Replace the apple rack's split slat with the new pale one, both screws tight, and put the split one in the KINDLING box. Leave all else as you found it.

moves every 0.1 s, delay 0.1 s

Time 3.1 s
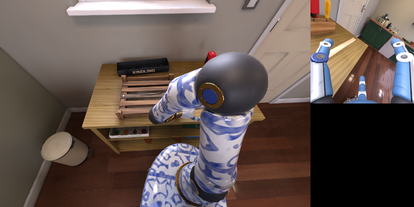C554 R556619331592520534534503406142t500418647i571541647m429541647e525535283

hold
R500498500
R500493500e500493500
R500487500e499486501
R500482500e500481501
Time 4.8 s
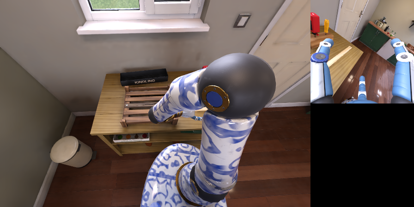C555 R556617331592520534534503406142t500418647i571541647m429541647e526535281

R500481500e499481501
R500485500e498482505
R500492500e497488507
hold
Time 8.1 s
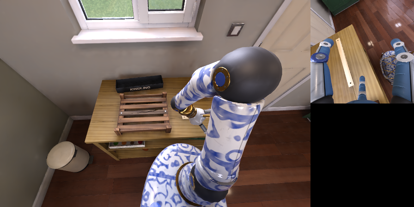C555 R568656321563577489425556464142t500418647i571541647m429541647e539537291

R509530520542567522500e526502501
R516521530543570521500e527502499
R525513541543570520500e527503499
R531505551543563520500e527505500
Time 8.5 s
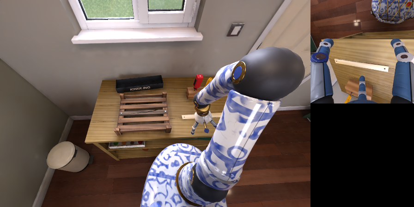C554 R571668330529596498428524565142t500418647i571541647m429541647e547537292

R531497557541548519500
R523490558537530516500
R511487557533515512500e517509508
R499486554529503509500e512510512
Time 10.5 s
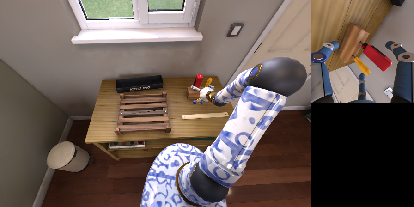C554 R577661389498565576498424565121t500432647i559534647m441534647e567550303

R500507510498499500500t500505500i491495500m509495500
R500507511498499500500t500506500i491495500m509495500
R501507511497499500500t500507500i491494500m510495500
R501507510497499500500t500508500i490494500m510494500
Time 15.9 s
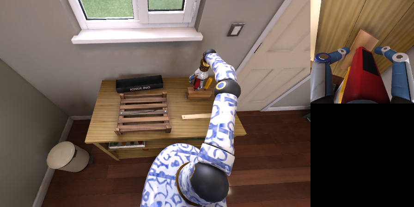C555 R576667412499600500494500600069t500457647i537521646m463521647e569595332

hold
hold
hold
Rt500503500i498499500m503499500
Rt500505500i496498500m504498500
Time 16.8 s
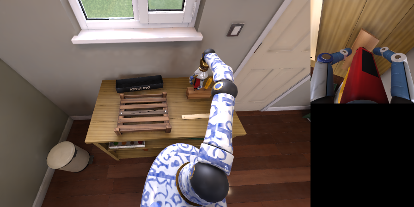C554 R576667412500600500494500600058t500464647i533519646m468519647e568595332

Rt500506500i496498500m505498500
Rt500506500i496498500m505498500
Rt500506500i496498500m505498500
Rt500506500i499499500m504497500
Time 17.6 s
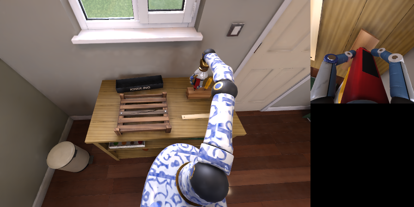C555 R576667412500600500494500600040t500476646i527515646m475514646e568596332

R500498500t500531482m539478473
R500492500i461479474m538479473
R500484500
R500472499501500500500
R499460498501501500500
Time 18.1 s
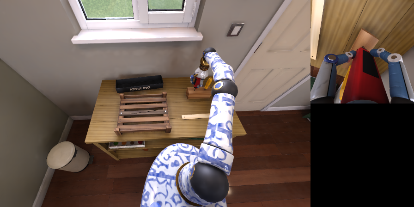C555 R576663412500600500494500600039t500476646i527515646m476513646e568592331

R496452496501503500500
R489452492501505500500e502471488
R475467482501512500500e507459479
R462485471500519500500
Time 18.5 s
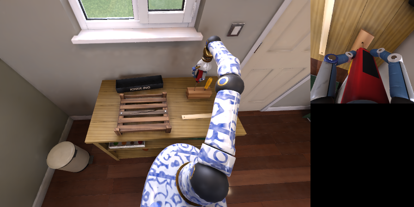C555 R572644409500600502501498600039t500476646i527515646m475514646e569578325

R456496466499523501500
R454499465499524501500
R454499465499524501500
R453498465499524501500
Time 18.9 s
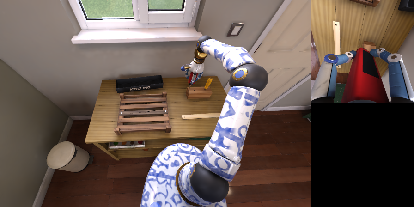C555 R553642395501600501535499594039t500476646i527515646m476514646e566560315

R453498466499524501500m539480473e483475483
R454499466499524501500
R456503467499522501500
R458507469499518502500i460480473
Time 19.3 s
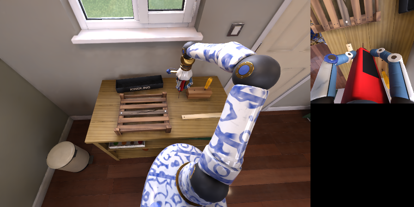C555 R533642379501600500566499575039t500476645i527515646m476514646e557549307

R465515475500511501500
R474521481500504501500
R483518487
R490511492
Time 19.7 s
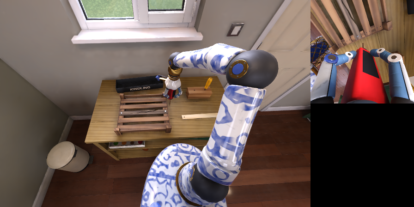C554 R520649370500600500576500565039t500476645i527515646m476514646e552547306

R495505496
R499500499500500500500
hold
hold
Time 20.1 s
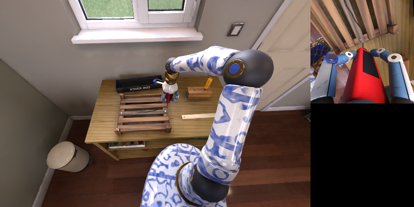C555 R517652368500600500576500565039t500476645i527515646m476514646e551547307

R497504498499500502500
R494509496499500503500
R496509497499500502500
R498508498
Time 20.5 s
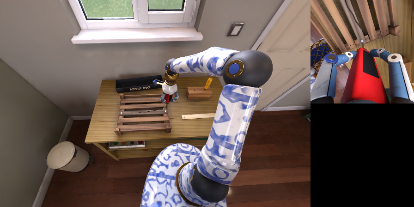C555 R516654367498600499576502565039t500476645i527515646m476514646e551548308

R500504500500500501500i460480473m539481473
R500500500
hold
hold
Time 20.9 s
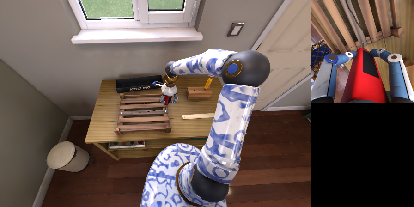C555 R515657366496600498576504565039t500476645i527515646m476514646e552549309

hold
R501502500
R501505500
R500505500
R499505500
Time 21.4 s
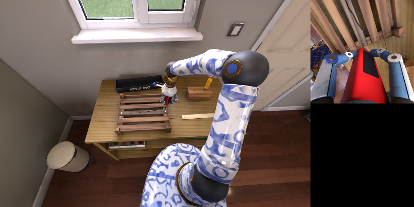C555 R516658367496600498576504565039t500476645i527515646m476514646e552550310

R499506500
R500508500
R500508500t500529484i460480473m540481473
R500509500t500530482i462478474m538478473
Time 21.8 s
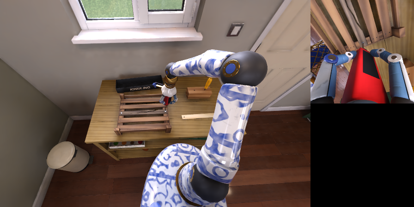C554 R516659367496600499576504565039t500477645i526515645m475514645e551550311

hold
hold
hold
hold
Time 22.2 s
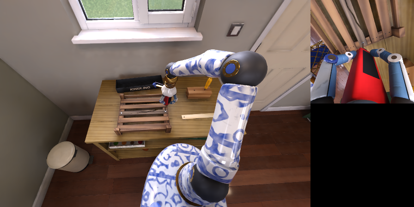C554 R516659367497600499576503565038t500476645i526515645m475513645e551550311

hold
hold
hold
hold
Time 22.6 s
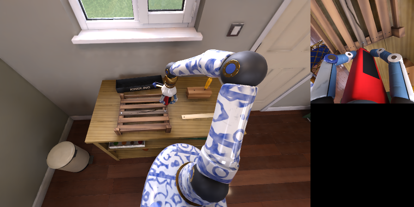C554 R516658367497600499576503565038t500476645i526515645m475513645e551550311

R500510500
R500509500
hold
hold
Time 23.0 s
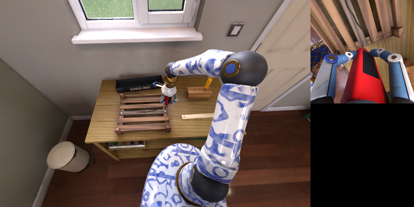C554 R516658367497600499576503565038t500476645i526515645m475513645e551550310

hold
hold
hold
hold
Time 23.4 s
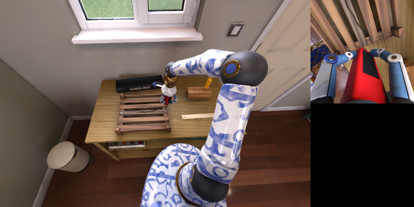C554 R516658367497600499576503564038t500476645i526515645m475513645e551550310

R500510500
hold
R500510500
hold
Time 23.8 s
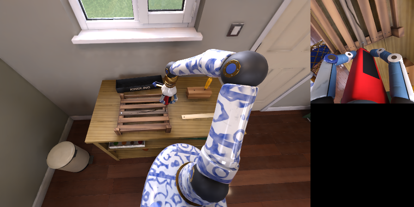C554 R516658367497600499576503564038t500476645i526515645m475513645e551550310

R500510499
hold
R500510500
hold
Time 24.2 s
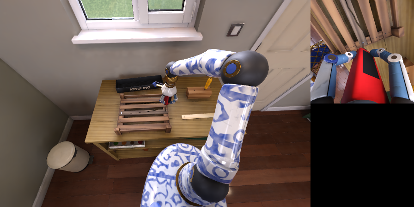C554 R516658367496600499576503564038t500476645i526515645m475513645e551550310

R500509500
hold
hold
hold
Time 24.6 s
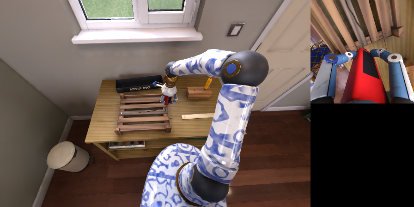C554 R516658367497600499576503564038t500476645i526515645m475513645e551550310

hold
R500505500
R500500500
R499495500
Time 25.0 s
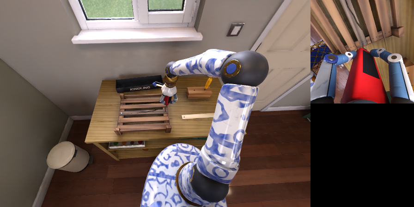C554 R516657367497600499576504564038t500476645i526515645m475513645e551549309

R500490500
R500486500
R499486499
R492488499500502500500
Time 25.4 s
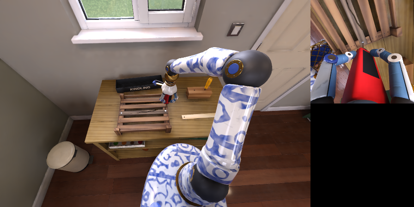C554 R515653367496600499576504565039t500476645i527515645m475513645e551547307

R482489499500504500500
R466493498500507500500
R452498497500510500500
R444500497500512500500e472507512
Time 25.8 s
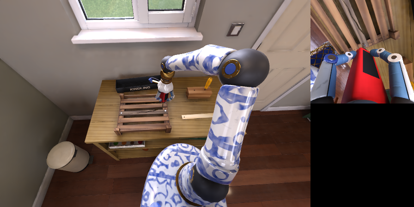C554 R507650366496600499580504560039t500476645i527515645m475513645e546547307

R442500497500513500500e470509512
R441500496500513500500e466511511
R440500496500513500500e464513509
R441500496500513501500e463515508
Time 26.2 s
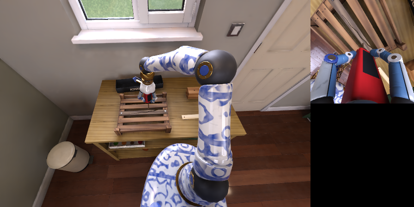C555 R478650364497600499591503541039t500476645i527515645m475513645e528553313

R442500497500513501500e463516507
R441500497501513500500e461519506
R442501496501513500500
R448500496501511501500
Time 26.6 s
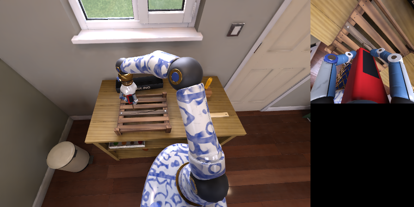C555 R452651363497600499598503521039t500476645i527515645m475513645e511562316

R458500498501509501500
R473503499500506501500
R486506499500503501500
R495504500
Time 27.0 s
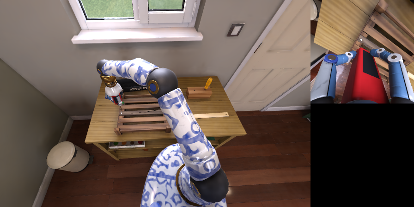C555 R436652362497600499600503509039t500476645i527515645m475513645e501569316

hold
hold
hold
hold
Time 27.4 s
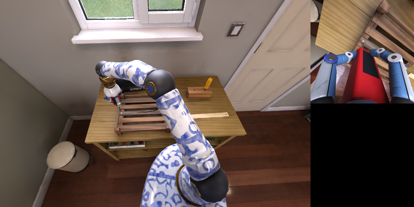C555 R435653362496600500600504509039t500476645i527515645m475513645e500569316

R500503500
R499508501500500499500
R498510501
R499508500
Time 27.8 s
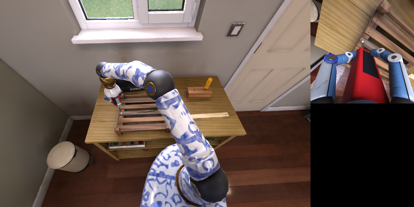C554 R434655362497600500600503509039t500476645i527515645m475513645e499570316

hold
hold
hold
R500501499
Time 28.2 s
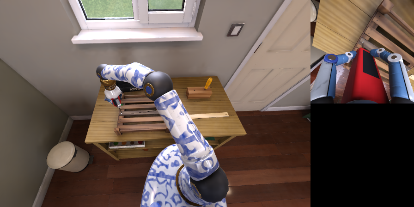C555 R434657362497600500600503509039t500476645i527515645m475513645e499571316

R500503499
R500505500
R500506500
R500507499
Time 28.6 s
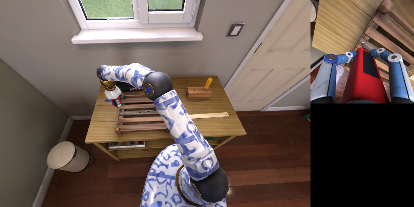C554 R434659362497600500600503509038t500476645i526515645m475513645e498572317

R500509500
R500510500
hold
R500511500
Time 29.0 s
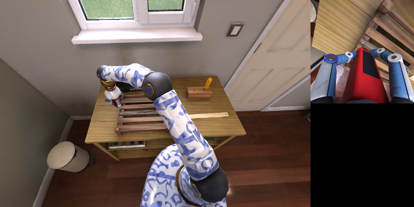C554 R434659363497600500600503509038t500477645i526515645m475513645e498572317

hold
hold
hold
hold
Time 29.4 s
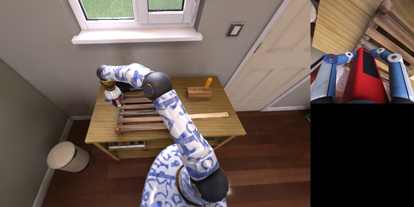C554 R434659363497600500600503509038t500477645i526515645m475513645e498572317

hold
hold
hold
R500511500
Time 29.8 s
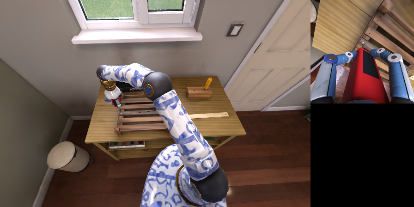C554 R433658363497600500600503509038t500477645i526515645m475513645e498572317

hold
hold
hold
hold
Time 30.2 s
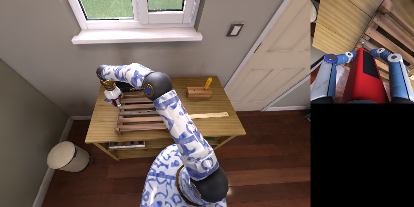C554 R433658363497600500600503509038t500477645i526515645m475513645e498572317

hold
R500512500
hold
R500512500
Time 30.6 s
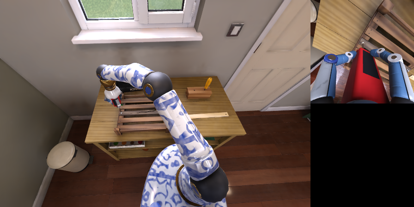C554 R433658363497600500600503509038t500477645i526515645m475513645e498572317

R500512500
hold
hold
hold
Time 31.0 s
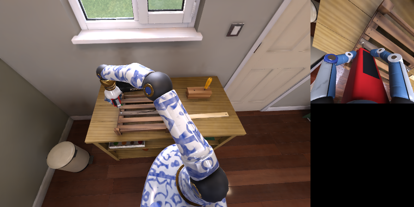C554 R434658363497600500600503509038t500477645i526515645m475513645e498572317

hold
hold
hold
hold
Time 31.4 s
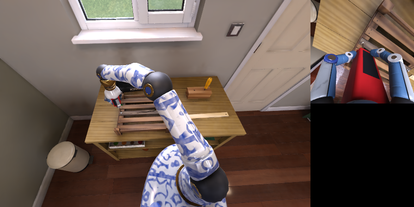C554 R434658363497600500600503509038t500477645i526515645m475513645e498572317

hold
R500507500
R500502500
R500497500
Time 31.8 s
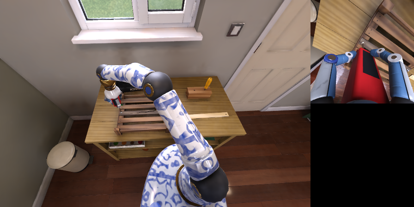C554 R434657362497600500600503509038t500477645i526515645m475513645e498572317

R500492500
R500488500
R501486500
R505483501500502500500
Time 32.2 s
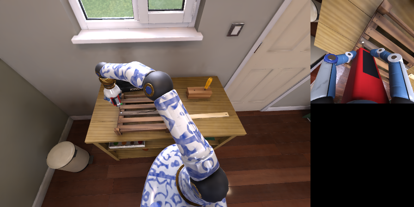C554 R434654362497600500600503509038t500476645i527515645m475513645e499570316

R511480504500504500500
R524478508500508500500
R536477513500513500500
R546484516500515500500
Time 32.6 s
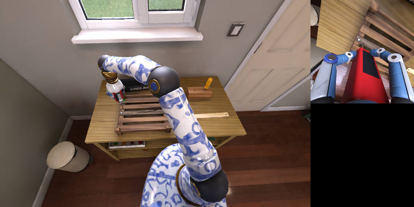C555 R442646365497600500600503499038t500476645i527515645m475513645e503565314

R552493518499516499500
R554498519499516499500e529488502
R555499519500516500500
R556499518500516500500
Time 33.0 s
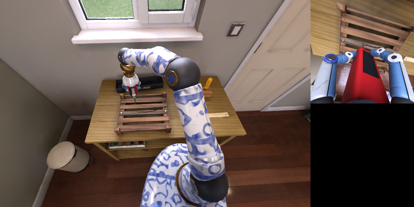C555 R468643374497600501596503472038t500476645i527515645m475513645e519556314

R555499518500516499500
R554499519500516499500
R554499519500516500500
R555498518500516500500
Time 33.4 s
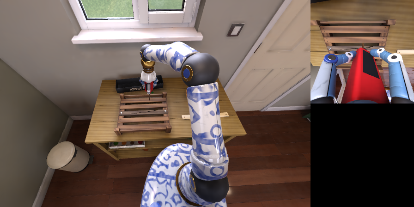C555 R489643382497600501587503452038t500476645i527515645m475513645e526554314

R555499518500516499500e522502504
R554500519500516499500
R554499519500516500500
R554498518500516500500
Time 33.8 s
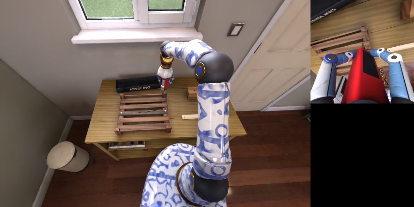C555 R513643390497600502573503431038t500476645i527515645m475513645e536554315

R555499518500516499500
R555500518500516499500
R554499518501516499500
R554499518501516499500
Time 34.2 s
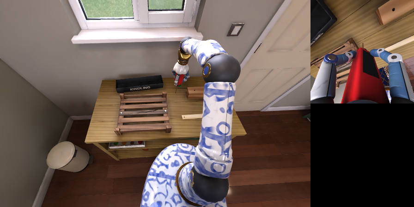C555 R541643399498600502551503414038t500476645i527515645m475513645e546559320

R554499518500516500500
R554499519500516500500
R552500518500515499500
R546500515500513499500
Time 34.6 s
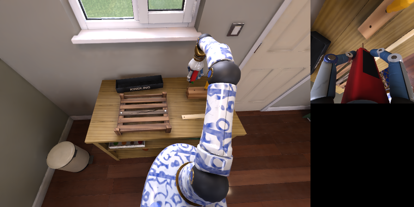C555 R565643408499600502528502404038t500476645i527515645m475513645e554571327

R538502513501511499500
R522507508501507499500
R508510502
R500506500
